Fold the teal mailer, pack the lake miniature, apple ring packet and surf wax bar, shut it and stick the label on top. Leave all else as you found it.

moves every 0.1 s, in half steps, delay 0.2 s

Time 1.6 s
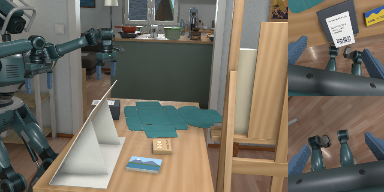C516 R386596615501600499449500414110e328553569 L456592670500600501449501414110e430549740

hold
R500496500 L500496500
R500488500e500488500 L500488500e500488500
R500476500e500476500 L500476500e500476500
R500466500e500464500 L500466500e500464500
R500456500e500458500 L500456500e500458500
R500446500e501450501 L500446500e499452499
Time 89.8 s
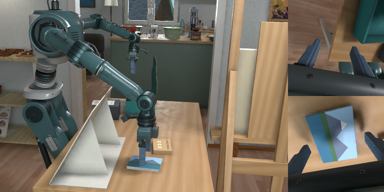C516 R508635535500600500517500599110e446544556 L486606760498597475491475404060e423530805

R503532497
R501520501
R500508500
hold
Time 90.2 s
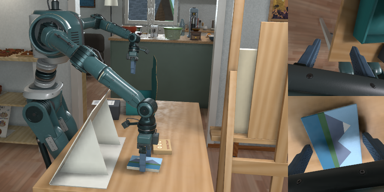C516 R509642534500600500519500598102e449549559 L486606760497597475491475404060e423530805

R500504500499500501483
hold
hold
hold
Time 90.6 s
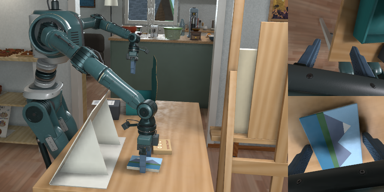C516 R509642534500600500519500598096e449550560 L486606760498597475491474404060e423530805

hold
hold
R500504497499500501495
hold
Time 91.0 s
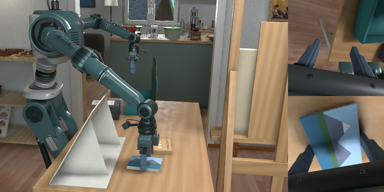C516 R509642534500600500519500598090e449550560 L486606760498597475491474404060e423530805

R499504499
hold
hold
R499488499
R499470499
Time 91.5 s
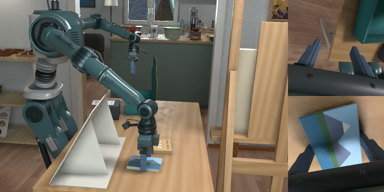C516 R509642534500600500519500598089e449550560 L486606760498597475491474404060e423530805

R501438499
R500416500
R500406503501498499500
R497414509
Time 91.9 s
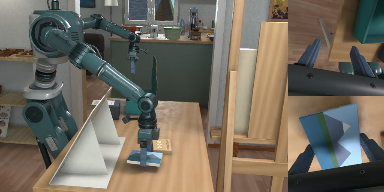C516 R509631534500600500519500598089e445542555 L486606760497597475491474404060e423530805

R498426520500492500500e475454479
R497444535501484501500
R496462554501476501500
R493478565501470501500
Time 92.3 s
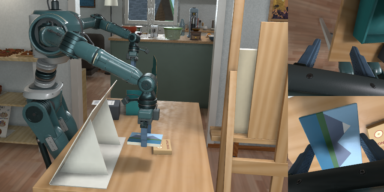C516 R508616538500600500512500599089e439533551 L486606760497597475491474404060e423530805

R491490577500464500500
R490498584500462500500
R491502588500460500500
R493502587501460501500
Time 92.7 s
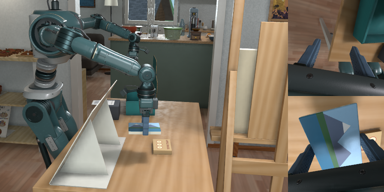C516 R507613551500600500491500600089e437531549 L486606760497597475491475404060e423530805

R491502588501460501500
R490500587501462501500e516490509
R490500587501460499500
R493500587501460499500
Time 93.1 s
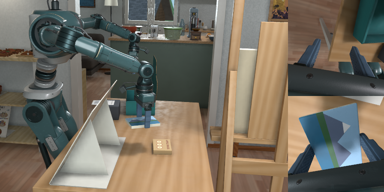C516 R505613571500600499460500592089e438530550 L486606760497597475491475404060e423530805

R491502585501462501500
R490502587501462501500
R490500587501460501500
R491500585500460500500e539494529
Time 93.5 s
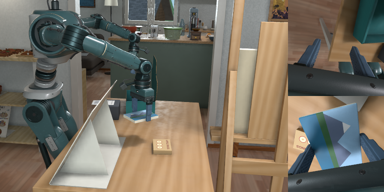C516 R503613589500600500436500577089e444529554 L486606760497597475491475404060e423530805

R490500587500460500500e539488531
R490502589501460499500
R491502588503462500500
R493500587501462501500
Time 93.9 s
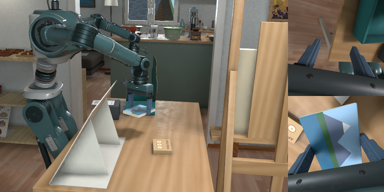C516 R501614607500600500417500555089e451528560 L486606760497597475491475404060e423530805

R491500585500460500500
R490500587500460500500
R490500587500462500500
R491500585501462501500e540496554
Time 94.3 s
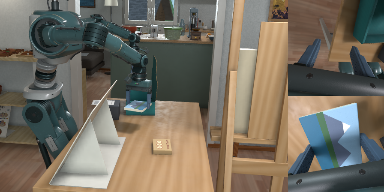C516 R499614623500600500406500533089e458528566 L486606760498597475491475404060e423530805

R493502589503464500500
R494502591501470499500
R496502595500476500500
R497502599500482500500
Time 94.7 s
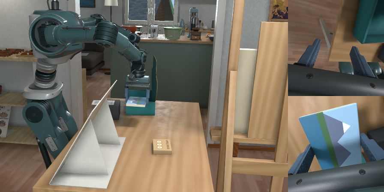C516 R497614644500600500400500505089e469528582 L486606760497597475491475404060e423530805

R500504602500490500500
R502504606501494499500
R503504605e522512593
R502504606e517510599
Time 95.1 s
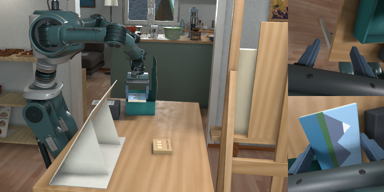C516 R497615662500600500400500496089e474530595 L486606760497597475491475404060e423530805

R503504607
R503504607
R503504607
R501504600
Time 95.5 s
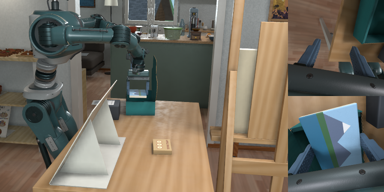C516 R497616687500600500400500495089e478534620 L486606760497597475491475404060e423530805

R500504564
R502500524
hold
hold
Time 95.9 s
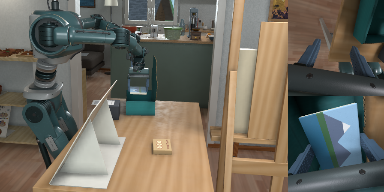C516 R497617702500600500400500495089e476538634 L486606760498597475491474404060e423530805

R500500500
hold
hold
R500500500
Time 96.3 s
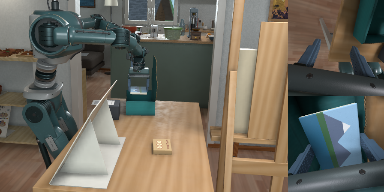C516 R497617701500600500400500495089e476537633 L486606760498597475491475404060e423530805

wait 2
R506532500500498500500
R510562498
R507578498500498500500
R503576500
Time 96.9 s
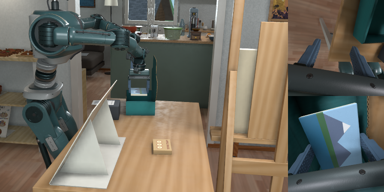C516 R498623701500600500400500494089e476542635 L486606760498597475491475404060e423530805

R499570501
R500558500
R500542500
R500530500500500500510
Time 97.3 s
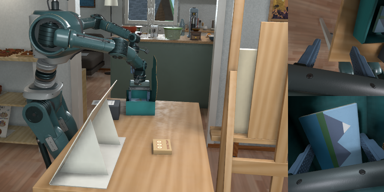C516 R499637701500600500400500494089e473551638 L486606760498597475491475404060e423530805

R500518500500500500508
R500506500
hold
hold
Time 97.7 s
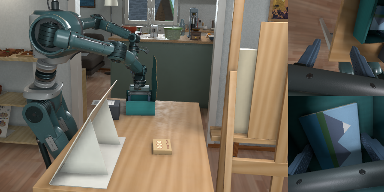C516 R499641701500600500400500494098e472554639 L486606760498597475491475404060e423530805

hold
R500456500
R500412500
R500388500
R496394496
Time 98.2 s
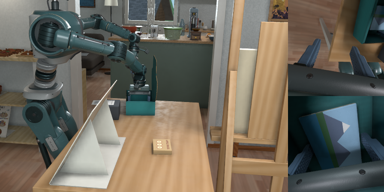C516 R499636701500600500400500494097e474548637 L486606760497597475491474404060e423530805

R494420472
R493448441
R495474412e510462416
R499490397
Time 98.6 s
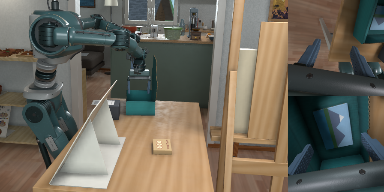C516 R498618699501600500400501493097e477538631 L486606760498597475491474404060e423530805

R500498392
R500500390
R498498391
R501500391
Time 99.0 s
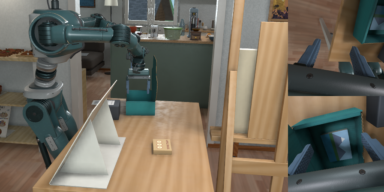C516 R497614676501600500400501494097e477531607 L486606760497597475491474404060e424529805

R505500389
R510500391
R517500395499502501500
R523500395e466492434
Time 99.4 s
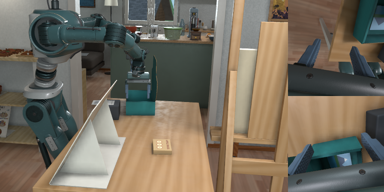C516 R498614654500600501400500494097e471529587 L486606760497597475491474404060e424529805

R530502396e463494437
R534502394500502500500e463500443
R535502399e465504450
R540502397e468500458
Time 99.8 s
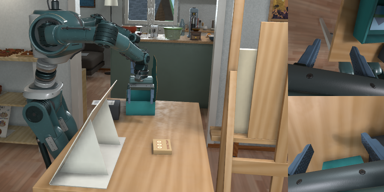C516 R503614632500600500400500495097e464529573 L486606760497597475491474404060e423530805

R538502398499502499500
R538502396499504499500
R538504396
R540504397
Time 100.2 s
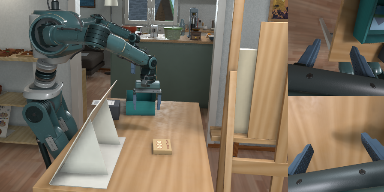C516 R511614610500600500400500496097e457530565 L486606760498597475491474404060e423530805

R540502397500502500500
R535502399
R535506401497502500500
R533514410497502500500
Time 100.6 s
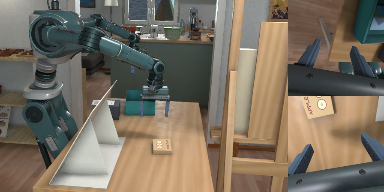C516 R519615589500600501400500498097e454532562 L486606760498597475491474404060e423530805

R525532433
R516552454
R509572479
R504578493
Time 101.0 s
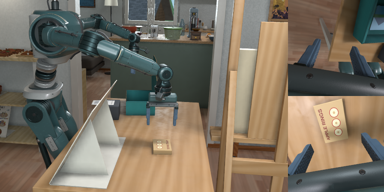C516 R525620572500600500400500499097e456538564 L486606760498597475491475404060e423530805

R500554500
R500520500
hold
hold
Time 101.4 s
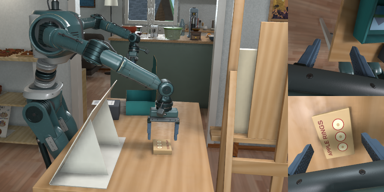C516 R526632570500600500400500499097e458544567 L486606760497597475491475404060e423530805

R499522501500502500500
R497542503500504500490
R497550503
R500540500
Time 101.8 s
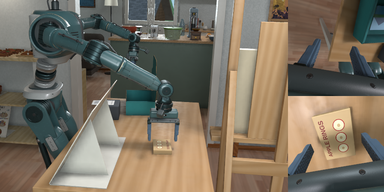C516 R526633570500600500400500499097e459545568 L486606760498597475491474404060e423530805

R500522500
R500508500
hold
R500500500500500500484
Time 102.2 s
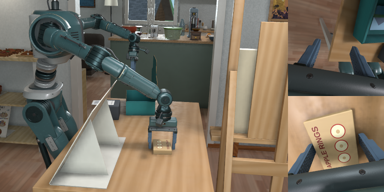C516 R525642571500600500400500500087e460550571 L486606760497597475491475404060e423530805

R500500500
hold
hold
hold
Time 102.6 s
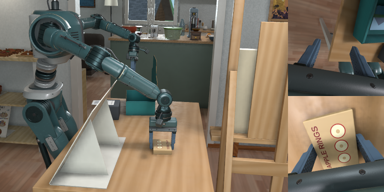C516 R525642571500600500400500500075e460550571 L486606760497597475491475404060e423530805

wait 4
R500498497
hold
hold
R501500501
R501498501e503492503
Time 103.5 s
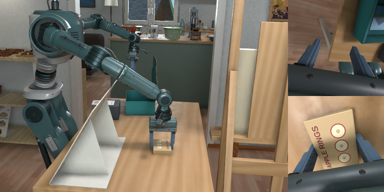C516 R525642570500600500400500500074e460550571 L486606760497597475491475404060e423530805

R499486501
R500466500
R500440500
R501420501
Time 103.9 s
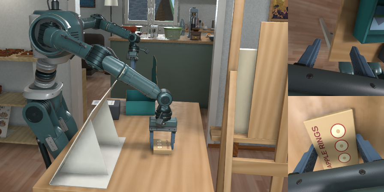C516 R526641570500600500400500500074e460549571 L486606760497597475491475404060e423530805

R500412503
R497416509
R492430523
R486446539
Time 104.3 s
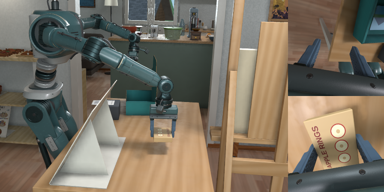C516 R525624571500600500400500500074e456538564 L486606760497597475491474404060e423530805

R478464559501498501500
R472478576
R467492590500498500500e503482503
R464498596500498500500e509484508
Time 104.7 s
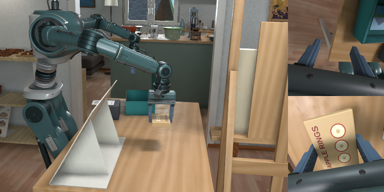C516 R522614580500600500400500500074e454532562 L486606760497597475491474404060e423530805

R462502599e515488514
R463502597501498501500e513490515
R463502600501496501500
R463500597500496500500
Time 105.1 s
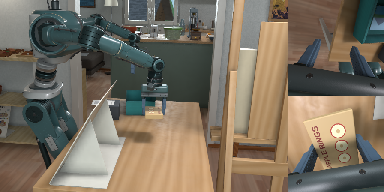C516 R514613600500600500400500499074e456529564 L486606760497597475491475404060e423530805

R463500600
R463502600500498500500
R465502601501498501500
R465502599501498501500e535498550
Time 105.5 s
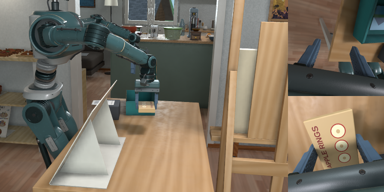C516 R507614620500600499400500496074e462529571 L486606760498597475491475404060e423530805

R469502597500498500500e536494556
R475502600e537498565
R480504602500498500500e537506574
R486502605e535510580
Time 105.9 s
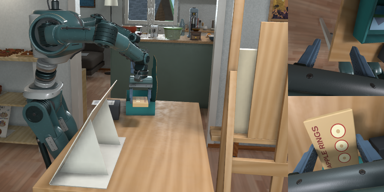C516 R500614641500600499400500495074e469528583 L486606760498597475491475404060e423530805

R490504604e531510584
R496504603e525512584
R500504605e521514591
R502506606e515516597
